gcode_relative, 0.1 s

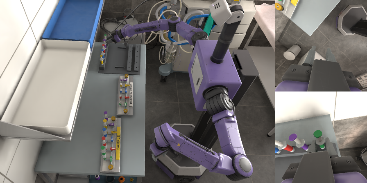R 702 -520 63, 87 2 -50, 2 -100 0, 32. L 357 441 162, 0 0 -100, -86 -52 0, 38. Camera 496 864 1159, -3 -63 -78, -100 0 4

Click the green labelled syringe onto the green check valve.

T1 G91 G1 X0.0 Y0.0 Z0.0 A0.0 B0.0 C0.0 S0.3
